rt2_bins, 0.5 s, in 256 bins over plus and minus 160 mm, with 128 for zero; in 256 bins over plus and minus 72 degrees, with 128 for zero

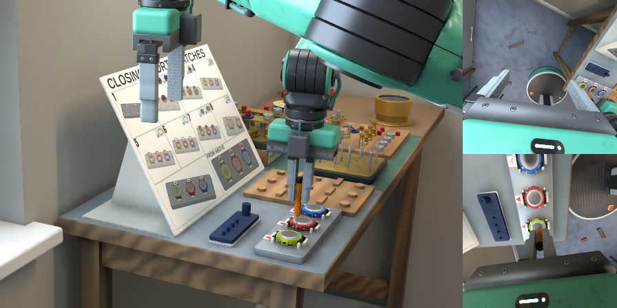R 470 -66 96, 1 0 -100, -99 12 -1, 11. L 629 217 309, 0 0 -100, 0 -100 0, 110. Base. Camera 373 1141 545, 17 -94 -30, -98 -19 4

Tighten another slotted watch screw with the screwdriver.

0 136 126 128 127 128 229 255 128 128 128 128 128 128 0 128 128 128
